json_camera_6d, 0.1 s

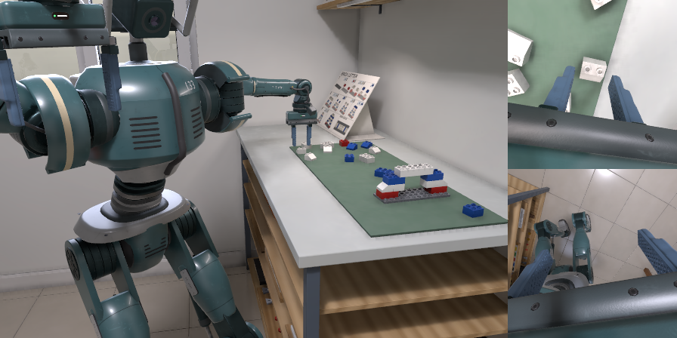R -232 -77 495, 4 95 31, -69 25 -68, 110. L 183 -102 1516, 3 96 29, -99 7 -10, 45. Base. Camera 1266, -4 -95 -31
{"right": {"position": [-0.232, -0.077, 0.495], "rotation": [0.718, 0.190, -0.669, -0.695, 0.246, -0.676], "gripper": 0.110}, "left": {"position": [0.183, -0.102, 1.516], "rotation": [0.119, 0.283, -0.952, -0.992, 0.065, -0.105], "gripper": 0.045}, "base": [0.000, 0.000, 0.000]}

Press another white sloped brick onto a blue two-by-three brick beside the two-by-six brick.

{"right": {"position": [-0.232, -0.077, 0.496], "rotation": [0.718, 0.190, -0.669, -0.695, 0.246, -0.676], "gripper": 0.110}, "left": {"position": [0.184, -0.091, 1.521], "rotation": [0.121, 0.285, -0.951, -0.992, 0.067, -0.107], "gripper": 0.045}, "base": [0.000, 0.000, 0.000]}
